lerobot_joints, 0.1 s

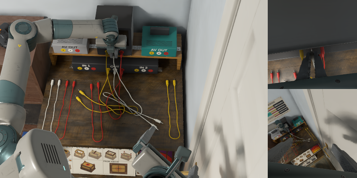R joints 35 137 30 125 -30 64 -126, 304 -222 677, 66 30 -69, 5 -93 -36, 128. L joints 96 46 -110 82 -99 71 -103, 730 411 135, 20 16 -97, 62 -78 0, 11. Torso joints 789. Base. Camera -41 -419 1527, 41 38 -83, 66 -75 -1
{"right_j1.pos": 34.5, "right_j2.pos": 136.8, "right_j3.pos": 30.4, "right_j4.pos": 125.0, "right_j5.pos": -30.2, "right_j6.pos": 63.6, "right_j7.pos": -126.5, "right_grip.pos": 100, "left_j1.pos": 96.4, "left_j2.pos": 46.2, "left_j3.pos": -110.2, "left_j4.pos": 82.3, "left_j5.pos": -98.6, "left_j6.pos": 71.1, "left_j7.pos": -102.7, "left_grip.pos": 9, "t1.pos": 789.2, "forward.pos": 0.0, "left.pos": 0.0, "turn_left.pos": 0.0}

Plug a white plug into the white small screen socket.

{"right_j1.pos": 34.4, "right_j2.pos": 136.9, "right_j3.pos": 30.4, "right_j4.pos": 125.0, "right_j5.pos": -30.2, "right_j6.pos": 63.6, "right_j7.pos": -126.5, "right_grip.pos": 100, "left_j1.pos": 96.1, "left_j2.pos": 46.0, "left_j3.pos": -110.1, "left_j4.pos": 80.5, "left_j5.pos": -98.5, "left_j6.pos": 70.7, "left_j7.pos": -104.0, "left_grip.pos": 0, "t1.pos": 789.1, "forward.pos": 0.1, "left.pos": 0.1, "turn_left.pos": 0.0}
